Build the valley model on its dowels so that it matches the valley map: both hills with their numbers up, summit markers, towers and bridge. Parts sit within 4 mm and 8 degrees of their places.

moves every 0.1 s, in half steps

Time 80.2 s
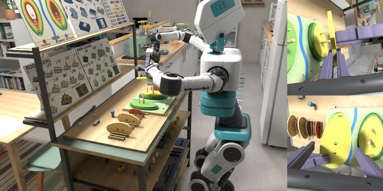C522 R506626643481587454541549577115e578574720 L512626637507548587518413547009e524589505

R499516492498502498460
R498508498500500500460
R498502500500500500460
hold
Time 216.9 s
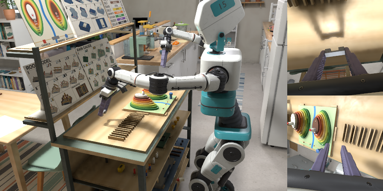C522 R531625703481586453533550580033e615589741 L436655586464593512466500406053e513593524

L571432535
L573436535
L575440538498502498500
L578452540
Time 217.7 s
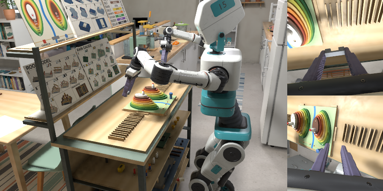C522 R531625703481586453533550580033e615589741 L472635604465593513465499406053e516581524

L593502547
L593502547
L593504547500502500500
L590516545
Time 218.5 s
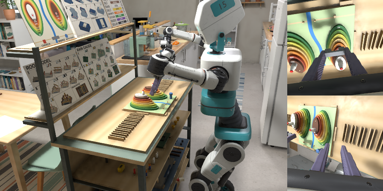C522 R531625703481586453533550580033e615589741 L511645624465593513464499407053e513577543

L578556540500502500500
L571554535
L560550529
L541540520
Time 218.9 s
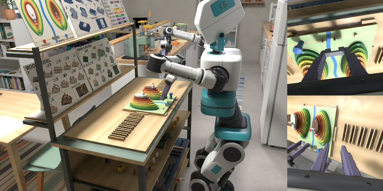C522 R531625703481586453533550580033e615589741 L527657631465593513463499407053e512580560

L524528512500502498500
L511514506
hold
L500502500
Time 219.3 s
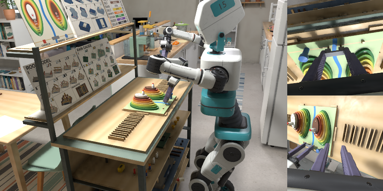C522 R531625703481586453533550580033e615589741 L530661633466593513462500407053e512582564

hold
L500500500
hold
hold
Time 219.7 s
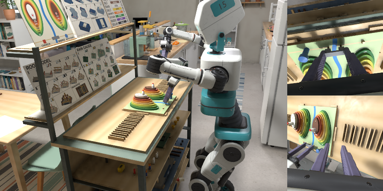C522 R531625703481586453533550580033e615589741 L530661633466593513462500407053e512582564

hold
hold
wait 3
L500502500
L500506500502498502500
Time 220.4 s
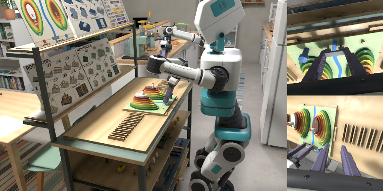C522 R531625703481586453533550580033e615589741 L530661633465593514463500407053e512582564

L500510498
L500514498
L500514500
L500512500
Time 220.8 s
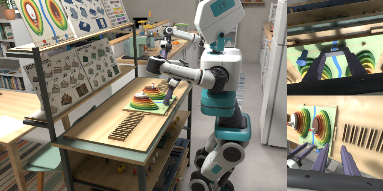C522 R531625703481586453533550580033e615589741 L530664633465593514463500407053e512583564

L500510500500500500515
hold
hold
hold
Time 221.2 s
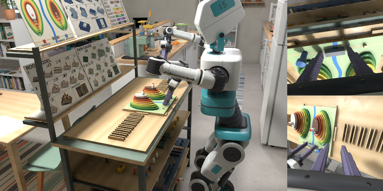C522 R531625703481586453533550580033e615589741 L530665633465593514463500407068e511584565

L500498500
L500488500
L500472500e503478492
L499450494e506466481
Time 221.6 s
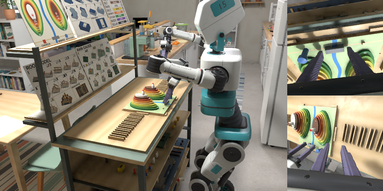C522 R531625703481586453533550580033e615589741 L530660633465593514463500407068e512582564

L497430483e508458467
L493416468
L491410460
L490414455
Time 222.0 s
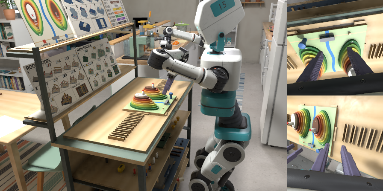C522 R531625703481586453533550580033e615590741 L529641625465592514463500407068e514573554

L490422455
L492440464
L494460475
L496478487
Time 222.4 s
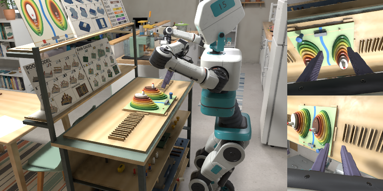C522 R531625703481586453533550580033e615590741 L528630618465592514463500407068e516568543

hold
hold
hold
hold
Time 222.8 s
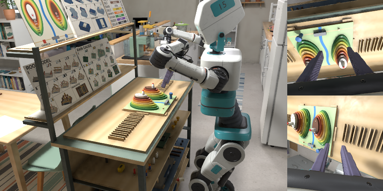C522 R531625703481586453533550580033e615590741 L527629618465593514463500407068e517568542

hold
hold
hold
hold
hold
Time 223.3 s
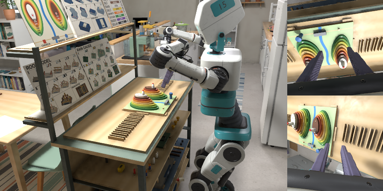C522 R531625703481586453533550580033e615589741 L527629618465593514463500407068e517568542

hold
hold
hold
hold
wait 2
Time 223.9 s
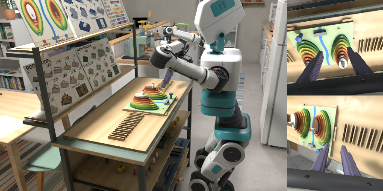C522 R531625703481586453533550580033e615589741 L527629618465593514463500407068e517568542

hold
hold
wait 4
B495500500
B487500500
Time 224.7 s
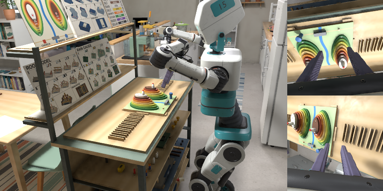C522 R532625703481586453533550580033e616589741 L528629618465593514463500407068e517568542

B484500500
B490500500
hold
hold
